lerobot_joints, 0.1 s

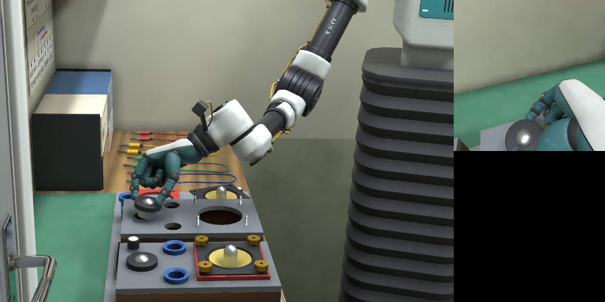R joints 20 20 65 -29 -59 124, 554 -528 148, 64 -15 -75, -22 -98 0, 24, tips 16 19 125, 15 73 126, 7 45 63, -10 43 56, -22 42 51. Torso joints 452. Base. Camera 1743 -95 697, -92 -21 -34, -24 97 4
{"j1.pos": 20.3, "j2.pos": 20.4, "j3.pos": 65.3, "j4.pos": -29.4, "j5.pos": -59.0, "j6.pos": 123.9, "grip.pos": 25, "thumb_x.pos": 16.4, "thumb_y.pos": 19.5, "thumb_z.pos": 124.7, "index_x.pos": 15.0, "index_y.pos": 72.6, "index_z.pos": 125.6, "middle_x.pos": 6.6, "middle_y.pos": 45.0, "middle_z.pos": 63.0, "ring_x.pos": -10.1, "ring_y.pos": 43.4, "ring_z.pos": 56.2, "little_x.pos": -22.0, "little_y.pos": 41.8, "little_z.pos": 50.8, "t1.pos": 452.0, "forward.pos": 0.0, "left.pos": 0.0, "turn_left.pos": 0.0}

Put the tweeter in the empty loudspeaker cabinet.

{"j1.pos": 20.1, "j2.pos": 20.6, "j3.pos": 65.5, "j4.pos": -29.2, "j5.pos": -59.0, "j6.pos": 123.9, "grip.pos": 10, "thumb_x.pos": 16.4, "thumb_y.pos": 25.5, "thumb_z.pos": 123.6, "index_x.pos": 15.0, "index_y.pos": 67.6, "index_z.pos": 124.6, "middle_x.pos": 6.7, "middle_y.pos": 45.1, "middle_z.pos": 63.0, "ring_x.pos": -10.2, "ring_y.pos": 43.7, "ring_z.pos": 56.1, "little_x.pos": -21.6, "little_y.pos": 41.8, "little_z.pos": 50.7, "t1.pos": 452.1, "forward.pos": 0.0, "left.pos": 0.0, "turn_left.pos": 0.0}
